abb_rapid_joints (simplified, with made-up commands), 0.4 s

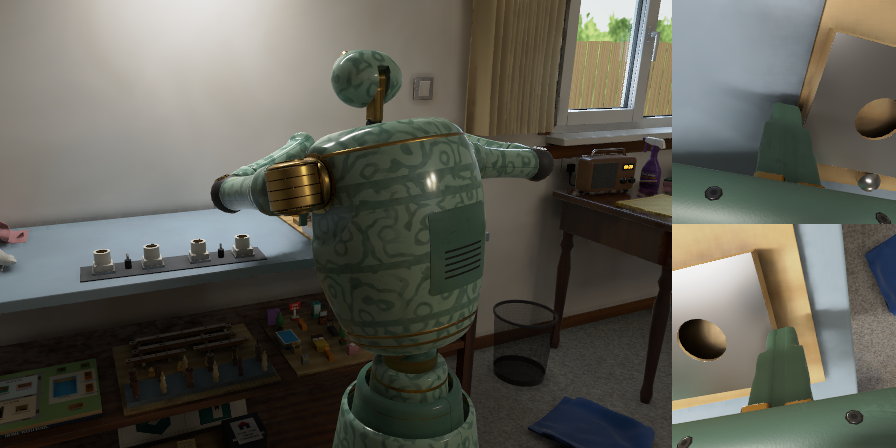R joints 124 111 -103 117 -134 120 -16, 328 -535 56, 0 1 -100, -30 -95 -1, 0. L joints 90 -2 -72 86 124 -136 -64, 480 -69 57, -1 0 -100, -30 -95 1, 0. Torso joints 188. Base. Camera -784 933 522, 72 -64 -28, -66 -75 1
T_ROB_R: MoveAbsJ [124.4,110.7,-102.9,117.3,-134.0,119.8,-15.8], v10, fine, tool0;
T_ROB_R: g_MoveTo 0.0;
T_ROB_L: MoveAbsJ [90.3,-1.7,-71.9,86.5,123.8,-135.7,-63.6], v10, fine, tool0;
T_ROB_L: g_MoveTo 0.0;
Set_torso [187.7];
Set_base [0.0,0.0,0.0];

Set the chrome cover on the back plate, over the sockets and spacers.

T_ROB_R: MoveAbsJ [126.9,112.0,-107.8,116.8,-134.3,116.4,-14.8], v50, fine, tool0;
T_ROB_R: g_MoveTo 0.9;
T_ROB_L: MoveAbsJ [88.6,-2.2,-73.4,85.4,119.7,-132.4,-66.9], v50, fine, tool0;
Set_base [-0.1,0.2,0.0];
